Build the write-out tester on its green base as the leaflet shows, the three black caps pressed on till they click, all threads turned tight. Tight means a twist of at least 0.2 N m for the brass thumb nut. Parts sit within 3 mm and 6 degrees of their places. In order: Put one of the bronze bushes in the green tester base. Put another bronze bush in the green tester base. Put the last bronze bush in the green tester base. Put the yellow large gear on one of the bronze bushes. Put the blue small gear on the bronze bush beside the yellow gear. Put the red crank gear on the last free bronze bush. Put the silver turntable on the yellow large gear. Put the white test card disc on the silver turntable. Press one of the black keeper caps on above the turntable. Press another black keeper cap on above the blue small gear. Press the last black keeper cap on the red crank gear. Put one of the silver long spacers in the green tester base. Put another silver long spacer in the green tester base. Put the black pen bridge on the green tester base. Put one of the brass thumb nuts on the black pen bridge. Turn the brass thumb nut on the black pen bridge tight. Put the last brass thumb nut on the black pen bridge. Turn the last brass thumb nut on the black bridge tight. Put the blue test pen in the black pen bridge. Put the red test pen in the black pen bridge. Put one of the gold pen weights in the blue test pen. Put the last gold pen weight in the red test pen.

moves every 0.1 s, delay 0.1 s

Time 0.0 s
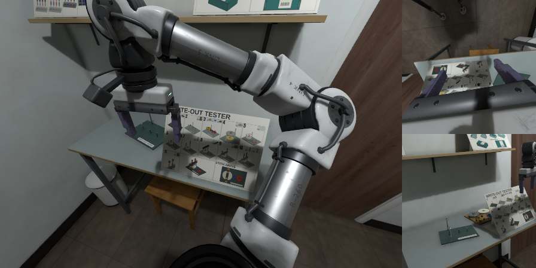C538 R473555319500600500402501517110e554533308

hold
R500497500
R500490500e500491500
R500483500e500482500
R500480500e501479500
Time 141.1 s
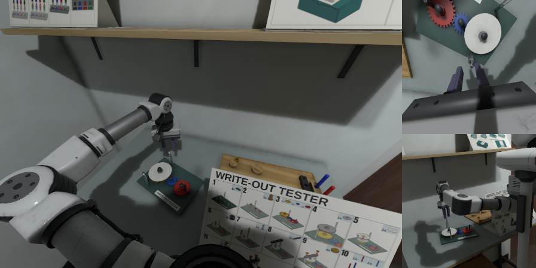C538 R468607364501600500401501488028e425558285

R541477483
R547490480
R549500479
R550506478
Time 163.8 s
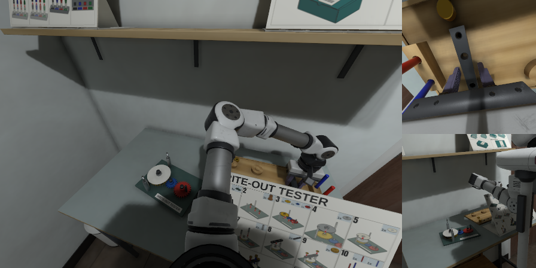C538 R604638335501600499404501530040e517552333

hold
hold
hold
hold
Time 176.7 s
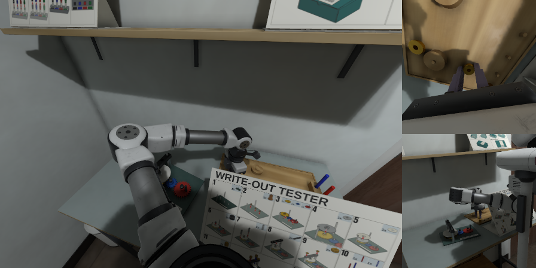C538 R538639347500600499526499403025e453562320

R499494500
R498484500
R491478502500495500500
R480477504500485500500
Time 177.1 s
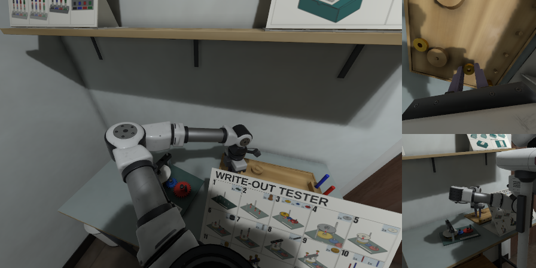C538 R536633347501600499529499404025e452559318

R472480506500472500500
R472485505500459500500
R472488505500452500500
R469488506500450500500
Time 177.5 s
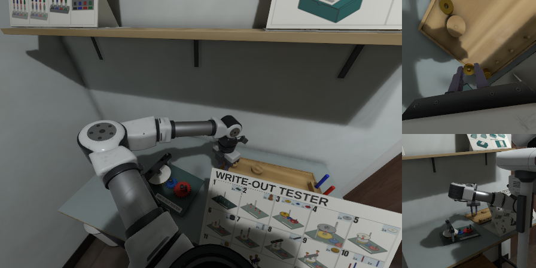C538 R524626350501600499575499434025e444552309

R466487507500450501500e481497479
R464487507500450501500e480503479
R463488508500449500500e482497477
R463488507500449500500e483501478
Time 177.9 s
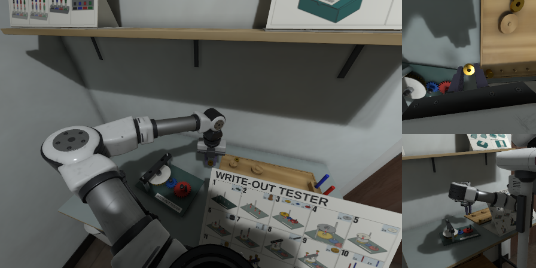C538 R509620353501600500600499505025e436551299

R463487507500450501500e485501479
R462487508500450501500e488495479
R462487507500450501500e488501481
R463487507500450500500e489501482
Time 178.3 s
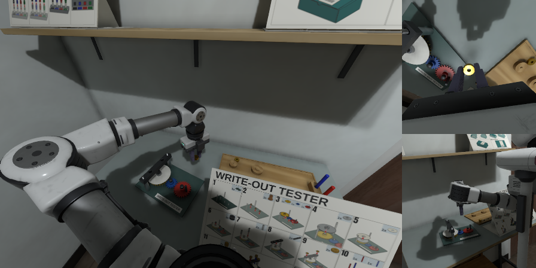C538 R492615356501600500569499573025e430551290

R463488507500450500500e493492481
R462488508500449501500e493497484
R464488507500451501500e493502487
R466488507500454500500e496496488
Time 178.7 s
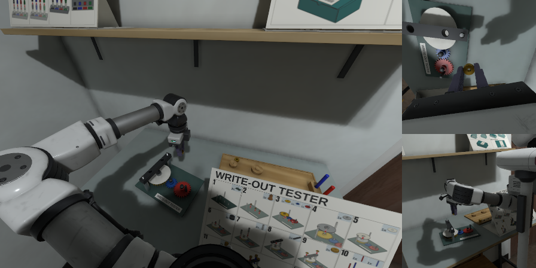C538 R476609359501600500500500600025e427550283

R469489506500459500500
R475491505500466500500
R481494503500474501500
R487496502500483501500
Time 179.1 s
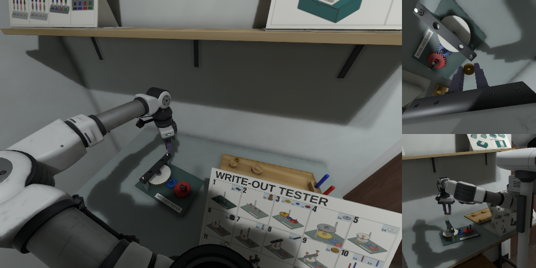C538 R465605362501600500450500586025e427546279

R492497502500490500500
hold
hold
hold
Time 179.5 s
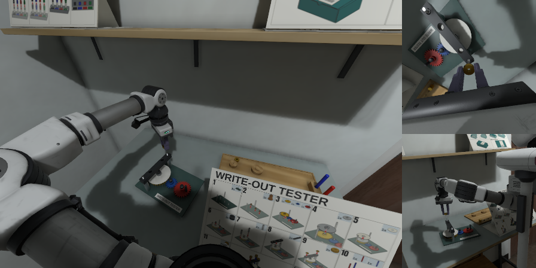C538 R463605362501600500442500582025e427545279

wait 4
R501508500
R501515500501499500500
R501517500
R500514500
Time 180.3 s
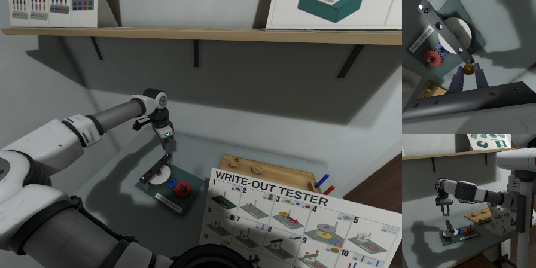C538 R463609362501600501442500581025e426547279

R500512500
R500511500
R500510500
R500508500
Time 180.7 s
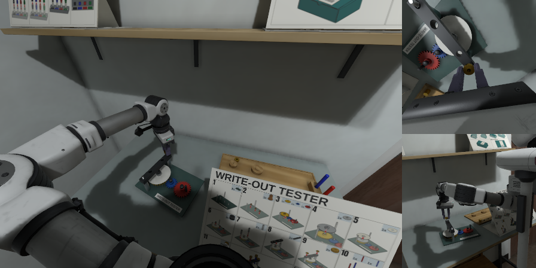C538 R463614362501600501442500581025e425549279

R500505500
hold
hold
R501501500500524500500
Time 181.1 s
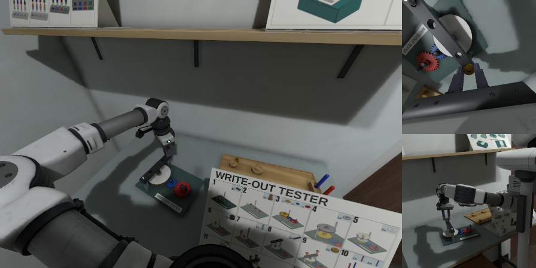C538 R463616362501600501442500581025e425549280

R501501500500547500500
R501501500500555500500e495517502
R501501500500556500500
R501501500500556500500
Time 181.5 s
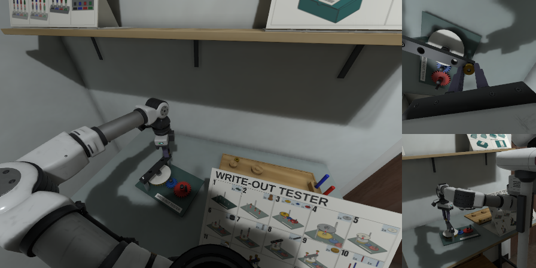C538 R463616362501600501513499599025e424555280

R501501500500556500500
R501501500500556500500
R501501500500556500500
R501501500500556500500
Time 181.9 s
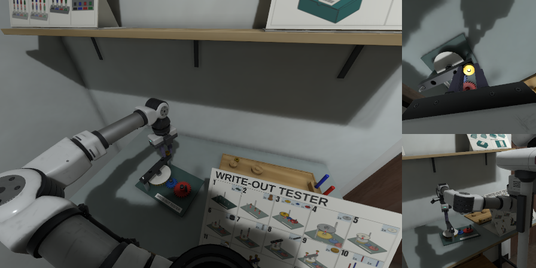C538 R463616362501600501582499557025e423560280

R501501501500557500500
R501501501500557500500e498514502
R501501501500556500500
R501501501500556500500
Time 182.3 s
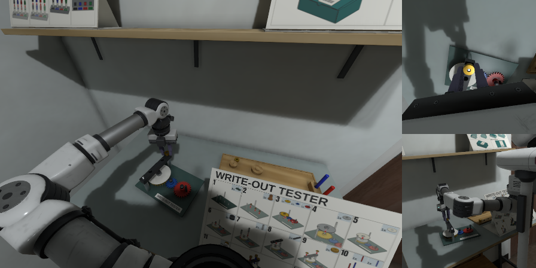C538 R463616362501600501597499477025e422565281

R502501501500556500500
R502501501500556500500
R502501501500557500500
R502501501500557500500
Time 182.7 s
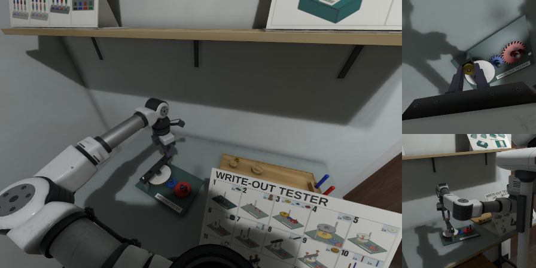C538 R463616362501600500548500412025e422568282

R502501501500556500500
R502501500500556500500
R502501500500556500500
R502501500500556499500
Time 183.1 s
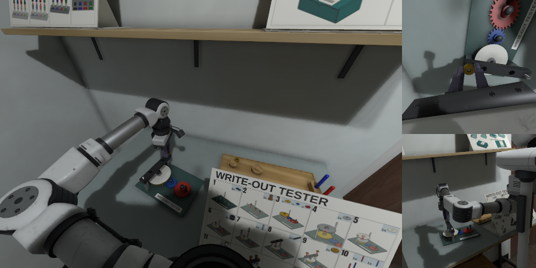C538 R463616362500600501467501406025e422570282

R502501500500557499500e500510502
R502501500500557500500
R502501500500556500500
R502501500500556500500e500490498
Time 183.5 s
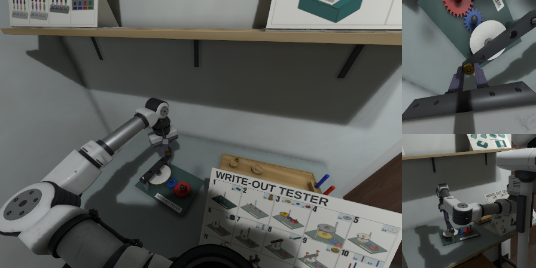C538 R463616362500600501408501462025e421573282

R502501500500553500500
R502501500500533500500
R502501500499512500500
hold
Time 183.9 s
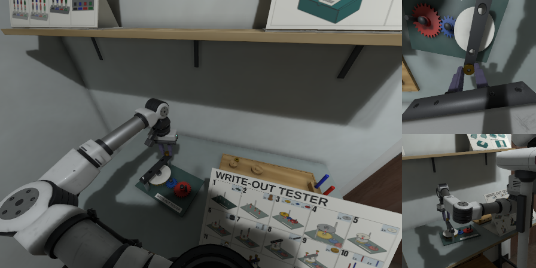C538 R463616362501600501401500510025e421571282

hold
R502501500500500499510
hold
hold
hold
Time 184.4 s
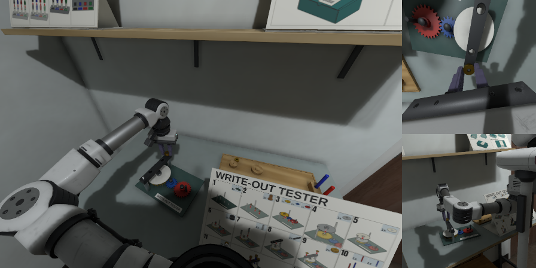C538 R463616362501600501401501511025e421571282

R501500500500500500500
hold
R499500500500496500500
R499500500500477500500
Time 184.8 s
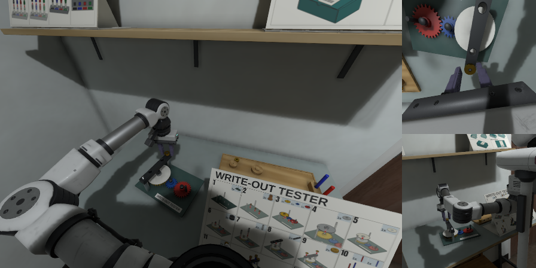C538 R463616362501600501401501510035e421571282

R499500500500456500500
R500500500500447500500
R500500500500445500500
R500500500500444500500
